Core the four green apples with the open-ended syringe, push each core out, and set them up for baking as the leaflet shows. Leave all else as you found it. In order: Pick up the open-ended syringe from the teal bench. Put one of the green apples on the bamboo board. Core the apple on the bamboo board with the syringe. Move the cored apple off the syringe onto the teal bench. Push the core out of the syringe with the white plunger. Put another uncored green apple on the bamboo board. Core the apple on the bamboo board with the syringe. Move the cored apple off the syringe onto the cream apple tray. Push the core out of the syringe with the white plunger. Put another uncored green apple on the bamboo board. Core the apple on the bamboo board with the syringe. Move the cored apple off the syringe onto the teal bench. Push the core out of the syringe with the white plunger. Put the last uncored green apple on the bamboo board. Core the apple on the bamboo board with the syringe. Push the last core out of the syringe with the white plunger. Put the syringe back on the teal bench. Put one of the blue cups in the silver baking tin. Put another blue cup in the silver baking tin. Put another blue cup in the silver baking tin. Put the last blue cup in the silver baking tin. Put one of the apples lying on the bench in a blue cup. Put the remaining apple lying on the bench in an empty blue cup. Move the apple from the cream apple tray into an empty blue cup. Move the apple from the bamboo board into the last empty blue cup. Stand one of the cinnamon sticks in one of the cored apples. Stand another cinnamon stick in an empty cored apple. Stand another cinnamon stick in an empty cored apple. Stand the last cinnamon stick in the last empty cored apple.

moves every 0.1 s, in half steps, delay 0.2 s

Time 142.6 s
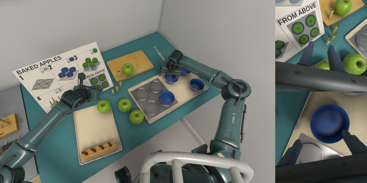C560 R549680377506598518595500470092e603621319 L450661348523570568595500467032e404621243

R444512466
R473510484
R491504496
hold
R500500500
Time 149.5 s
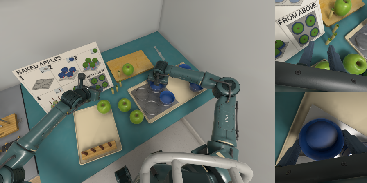C560 R536688370506598518595500470093e597623322 L450662348523570568595500467032e404622243

hold
hold
R500500500500500500517
hold
hold
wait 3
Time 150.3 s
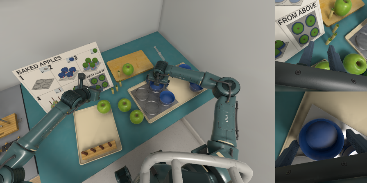C560 R536688370506598518595500470110e597623322 L450662348523570568595500467032e404622243

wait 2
R507470503501500502500
R519442512
R554442530503502501500
R587464550503502498500
R607480559505502497500
R610482561505502497500
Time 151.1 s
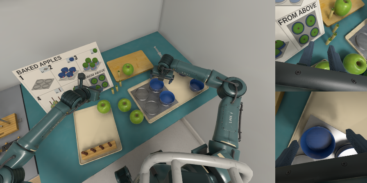C560 R544678374505598520595501469110e601621320 L450662348523570568595500467032e404622243

R610482561505502497500
R609484559505502497500e527502486
R609486559505502497500e519500488
R603486556506502499500
R585488546506502499500
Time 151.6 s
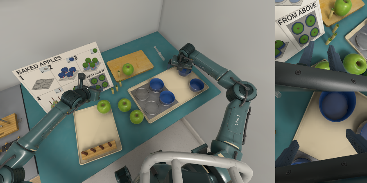C560 R573674391508597524595500468110e611622316 L450662348523570568595500467032e404622243

R563492534
R533494519
hold
hold
hold
